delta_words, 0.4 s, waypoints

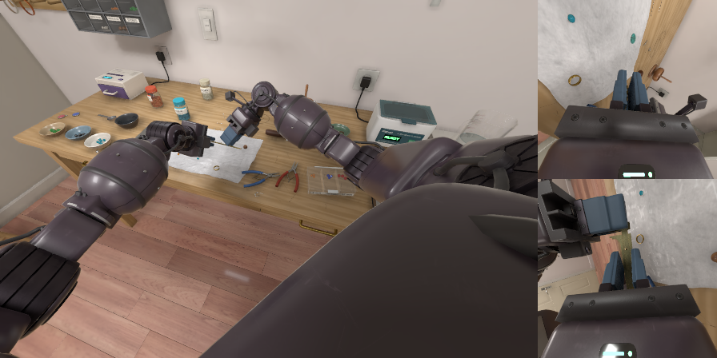R -129 398 517, -69 66 -29, 29 63 72, 15. L -199 412 527, 29 64 72, 23 -77 59, 8. Camera 502, 0 75 66, 100 0 0

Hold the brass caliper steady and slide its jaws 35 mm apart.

R close 7 L left 2 away 1 tipaway 0 close 8
